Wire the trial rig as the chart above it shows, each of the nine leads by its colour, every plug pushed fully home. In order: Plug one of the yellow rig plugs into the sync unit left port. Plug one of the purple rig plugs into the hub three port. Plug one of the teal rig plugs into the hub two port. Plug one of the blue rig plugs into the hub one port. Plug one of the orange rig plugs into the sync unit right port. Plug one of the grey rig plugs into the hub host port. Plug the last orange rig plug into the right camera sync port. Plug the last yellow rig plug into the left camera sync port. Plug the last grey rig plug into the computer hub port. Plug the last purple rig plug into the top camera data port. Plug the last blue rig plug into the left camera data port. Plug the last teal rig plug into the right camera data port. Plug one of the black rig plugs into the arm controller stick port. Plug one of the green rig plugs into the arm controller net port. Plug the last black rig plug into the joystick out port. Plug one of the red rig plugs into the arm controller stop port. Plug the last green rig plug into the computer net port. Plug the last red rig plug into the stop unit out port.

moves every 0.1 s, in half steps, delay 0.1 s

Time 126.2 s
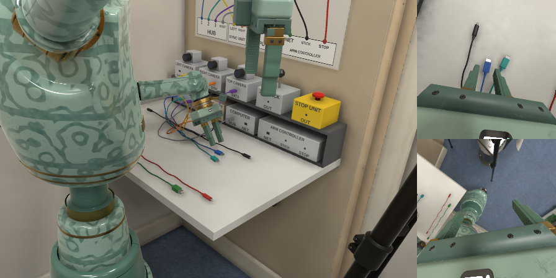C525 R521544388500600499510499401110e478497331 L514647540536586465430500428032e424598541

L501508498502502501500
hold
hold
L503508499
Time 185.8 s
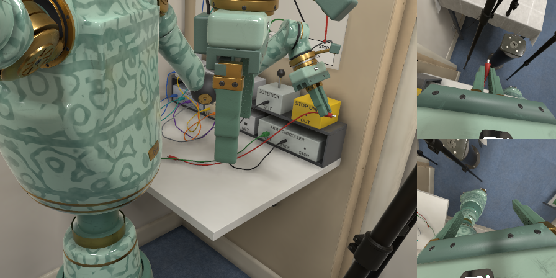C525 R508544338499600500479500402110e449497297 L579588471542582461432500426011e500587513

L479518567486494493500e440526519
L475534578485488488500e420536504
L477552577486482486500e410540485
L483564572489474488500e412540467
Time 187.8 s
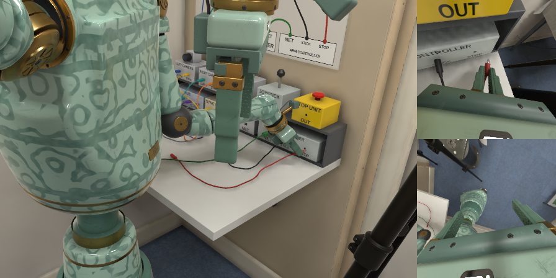C525 R508544338500600500479499402110e449497297 L581641520560578518531498405011e484598477

L497496501495466513500
L497496503495466513500
L496498505495468513500
L499500508496468511500
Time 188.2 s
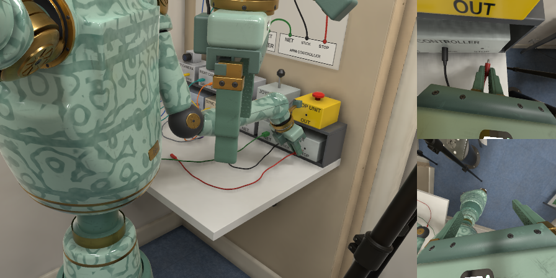C525 R508544338499600500479499402110e449497297 L580641521546585528554499416011e492594470

L503506510498474506500
L505508510499482502500
L506504513
L507500511
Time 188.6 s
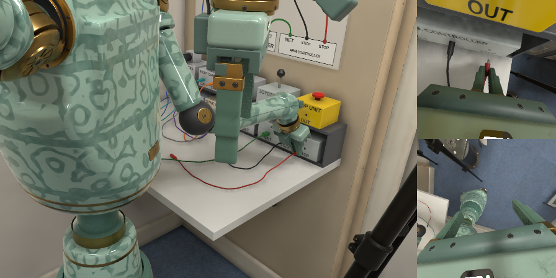C525 R508544338499600500479499402110e449497297 L580642523537587534567500426011e497592470

L504500506
L502500501
hold
hold
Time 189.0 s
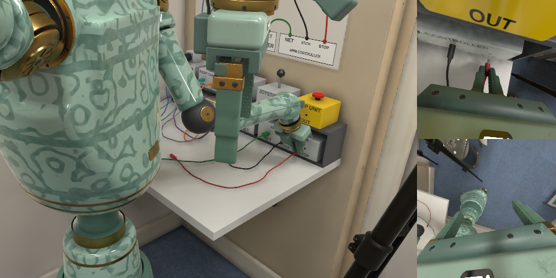C525 R508544338499600500479500402110e449497297 L581642524537587534567500426011e497591471

L502498505
L507498511
L509498512
L509498510
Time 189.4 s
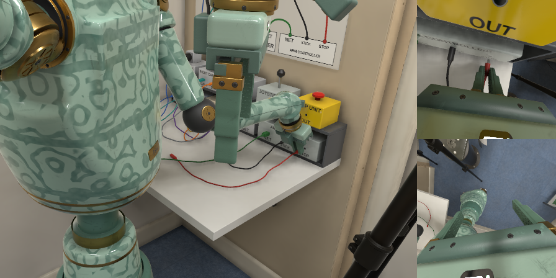C525 R508544338499600500479500402110e449497297 L582642526537587534567501426011e499591472

L510498508
L509498510
L509498512
L512498515
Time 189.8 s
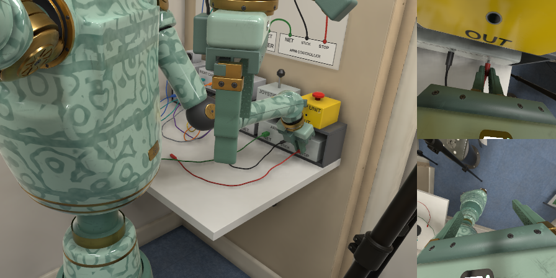C525 R508544338500600500479500402110e449497297 L584642527536587533567500426011e501590474

L513500517
L515498518
L513498517
hold
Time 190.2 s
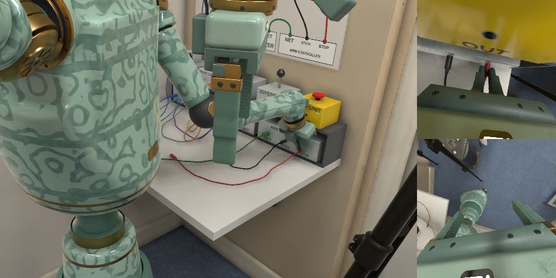C525 R507544338500600500479500402110e449497297 L585642528536588533567500426011e502590476

hold
hold
L504498508
L499498504503498497517
L497498503
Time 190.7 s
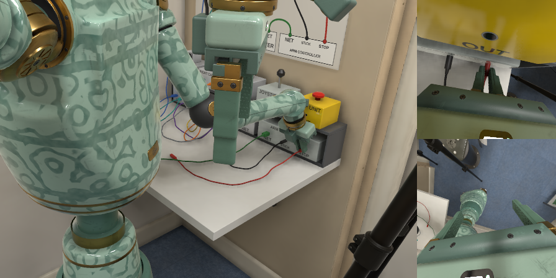C525 R508544338499600500479500402110e449497297 L585642528536587533567500426011e502590475

hold
hold
hold
hold
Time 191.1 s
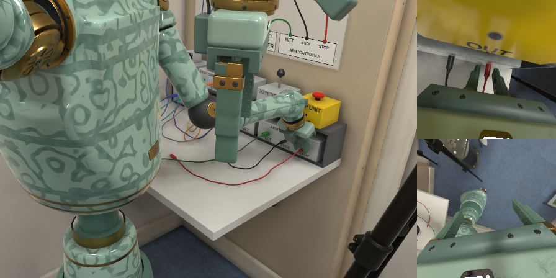C525 R508544338499600500479499402110e449497297 L585642529537587534568500426028e501590475

hold
L490474499499494502500
L477446500497486503500
L462426512495478507500
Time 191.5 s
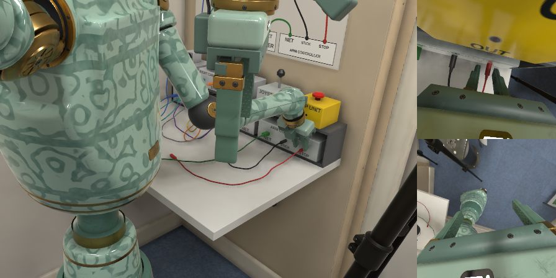C525 R508544338499600500479499402110e449497297 L583636529534587535571500430028e502589472

L448418526495474509500
L438418537493474508500
L431424546493474508500
L429428551493474508500
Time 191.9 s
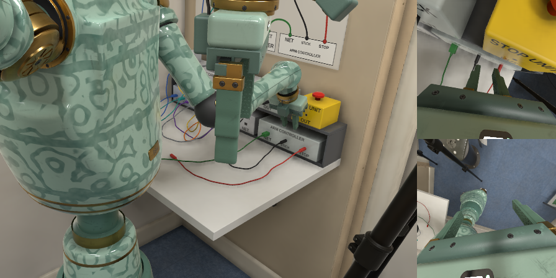C525 R508544338499600500479499402110e449497297 L570619536523590536583501444028e507584466

L426434552491474507503
L422438553491472507500
L417442555491472507500
L412450556489474507500
